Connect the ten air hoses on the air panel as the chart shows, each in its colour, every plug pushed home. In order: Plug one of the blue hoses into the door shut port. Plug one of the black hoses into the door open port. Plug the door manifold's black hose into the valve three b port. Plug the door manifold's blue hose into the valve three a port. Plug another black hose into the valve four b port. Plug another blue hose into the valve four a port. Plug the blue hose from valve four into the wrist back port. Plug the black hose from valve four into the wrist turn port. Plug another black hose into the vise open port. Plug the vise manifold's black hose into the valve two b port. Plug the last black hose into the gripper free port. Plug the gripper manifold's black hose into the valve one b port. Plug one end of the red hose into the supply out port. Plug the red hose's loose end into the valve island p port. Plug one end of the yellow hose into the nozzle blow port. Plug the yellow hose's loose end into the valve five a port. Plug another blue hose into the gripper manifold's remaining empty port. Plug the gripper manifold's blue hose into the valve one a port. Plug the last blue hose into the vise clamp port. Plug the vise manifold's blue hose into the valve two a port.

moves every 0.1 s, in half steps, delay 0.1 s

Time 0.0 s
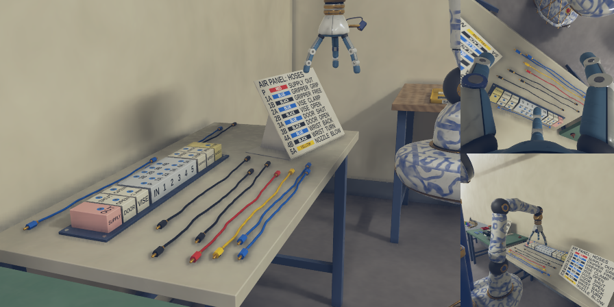C516 R573548638500600500472500404142t500418647i571541647m429541647e649477611

hold
R500492500t500506500i495497500m505497500
R500482500t500512500i490494500m510494500
R500482500t500511500i490494500m510494500
R500490500t500509499i491495499m509495499
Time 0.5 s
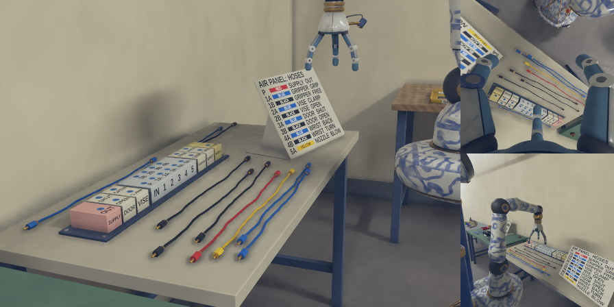C516 R573545638500600500472500404130t500427647i563536647m437536647e649477611

Rt500506500i491495500m509495500
Rt500505500i490495500m510495500
Rt500506500i490494500m510494500
Rt500507500i490494500m510494500
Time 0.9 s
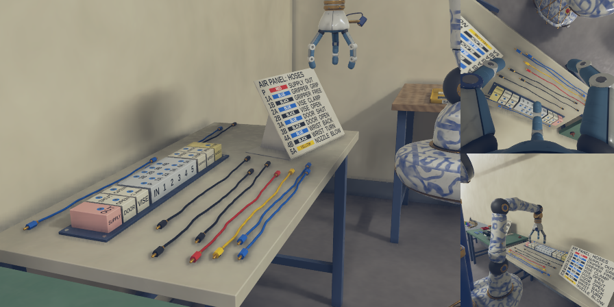C516 R573545638500600500472500404107t500435647i552530647m448530647e649476611

Rt500508500i490494500m510494500
Rt500508500i490494500m510494500
Rt500508500i490494500m510494500
R500492500t500508500i490494500m510494500e500492500
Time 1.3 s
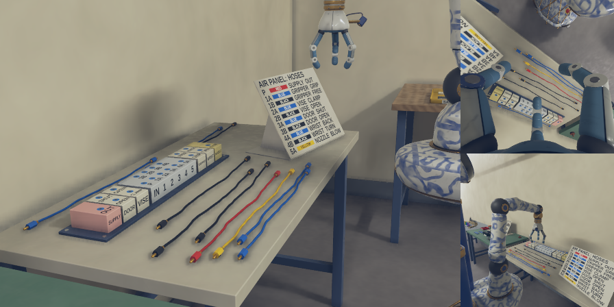C516 R573545638500600500472500404082t500445647i540523647m460523647e649476611

R500478500t500508500i489494500m511494500e500478500
R500462500t500511500i489494500m511494500e500464500
R500450500t500512500i489494500m511494500e500458500
R500450500t500512500i489494500m511494500e500458500
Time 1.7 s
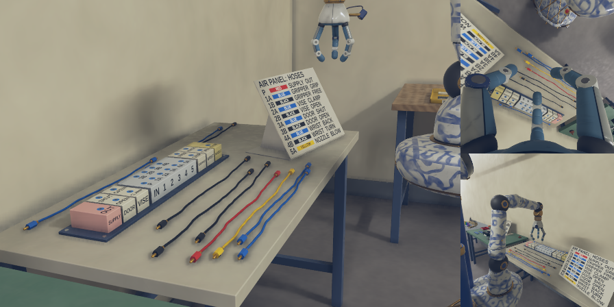C516 R573538638500600500472500404055t500457647i527516647m473516647e649472611

R500454500t500512500i490494500m510494500e500460500
R500460500t500513500i495497500m505497500e500460500
R500474500t500513500i496497500m504497500e500460500
Rt500507500i497498499m503498499
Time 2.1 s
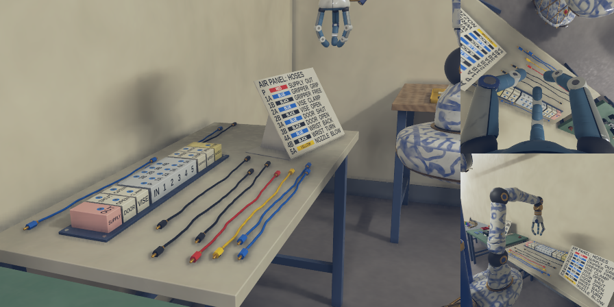C516 R573529638500600500472500404029t500473647i518510647m482510647e649463611

Rt500508497i487492494m513492494
Rt500503500i499500500m501500500
Rt500505498i495497497m505497497
Rt500498501i505503502m495503502
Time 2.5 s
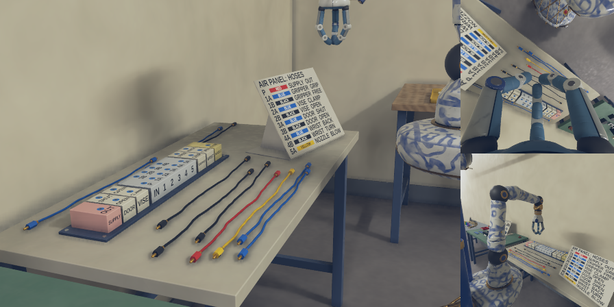C516 R573529638500600500472500404014t500481646i511506645m489506645e649460611

Rt500500501
R495502497498504501500t500500501
R485508492496512501500
R472516483493520504500i501501501m499501501
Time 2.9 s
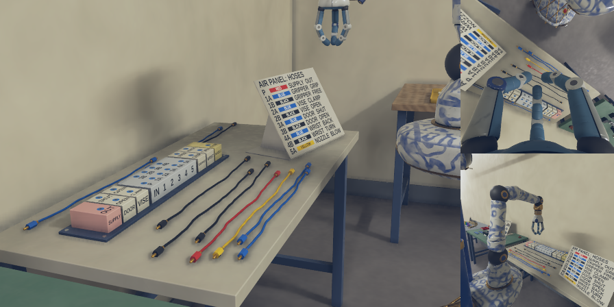C516 R572529638499600499470499405018t500482646i514508646m486508646e649460611

R462524475489530505500
R451530466483542507500
R439538459479554506500
R430544451474562503500
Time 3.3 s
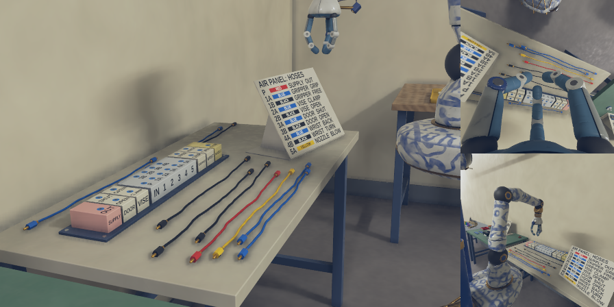C516 R563535631494599490446489417020t500482646i515509647m485509647e644461612

R424548445470570502500
R420552439466580499500
R415554435460590493500e443520518
R415556435455596488500e440524523
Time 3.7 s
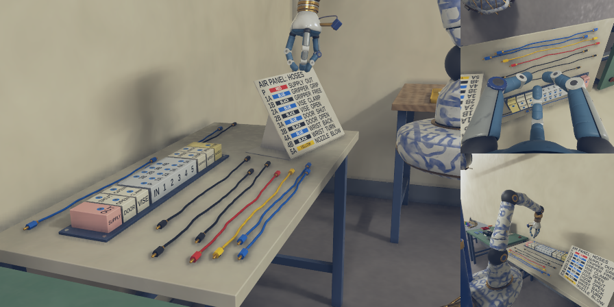C516 R545546618485595473410476463020t500482646i515509647m485509647e632464614

R416558439451600483500e441526519
R418560440450602477500e438532517
R422564443448604471500e440536517
R427564448445604466500e442538516
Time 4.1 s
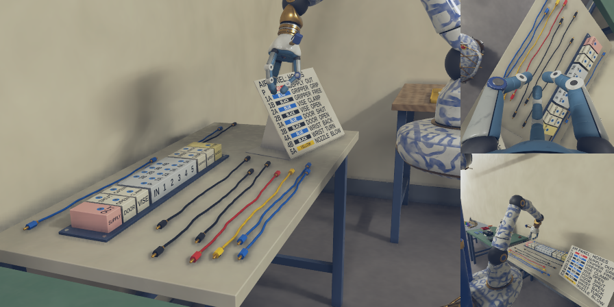C516 R527559604473586456409493541020t500482646i515509647m485509647e618470619

R434562457445602461500e446538515
R440564463447598459500e448540515
R448564469449592460500e454540513
R456562475451586460500e460540511
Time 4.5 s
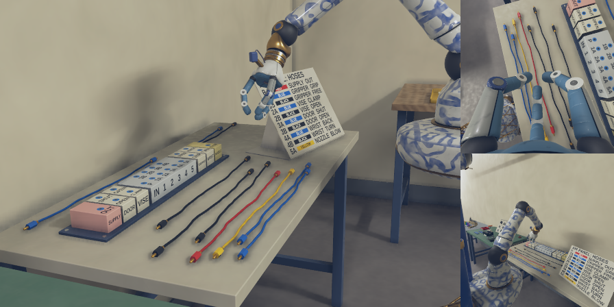C516 R512572595462576448465540584020t500482646i515509647m485509647e605479622

R463558481456578463500e463538510
R471554487461568465500e469532509
R478548490467558470500e475528507
R485540492474548474500e481524507
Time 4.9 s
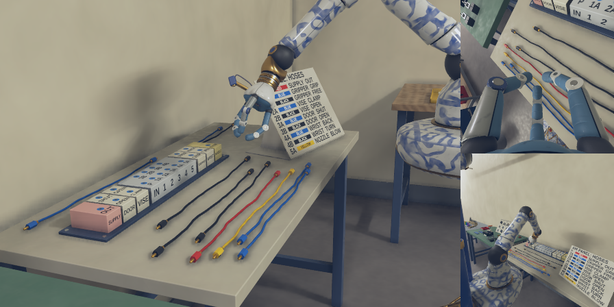C516 R504585591454571447525567569020t500482646i515509647m485509647e597488623

R490530494480536481500
R493520498486524487500
R498508499494512493500
R500502500
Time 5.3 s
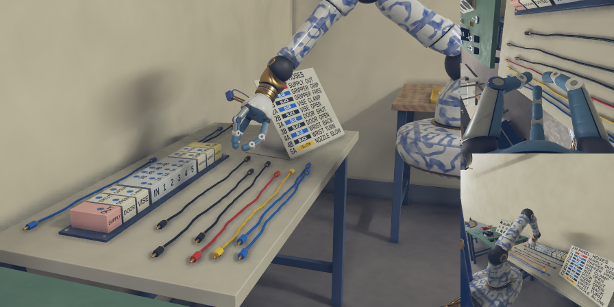C516 R502591590451571449549571551020t500482646i515509647m485509647e593492624

hold
R500500500
hold
E496505
E486520
